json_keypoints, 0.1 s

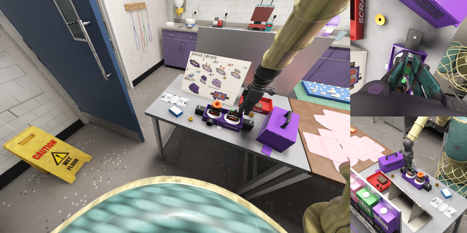R 656 -274 921, -1 0 -100, -97 26 1, 13. Base. Camera 129 14 1363, 68 13 -73, 18 -98 0
{"arm": {"points": [657.9, -274.0, 1041.4, 672.4, -278.2, 921.2, 640.6, -269.7, 921.6]}, "base": [0.0, 0.0, 0.000]}

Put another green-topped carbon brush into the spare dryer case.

{"arm": {"points": [657.4, -273.8, 1036.1, 668.6, -277.1, 915.9, 643.4, -270.3, 916.2]}, "base": [-0.1, 0.0, 0.000]}
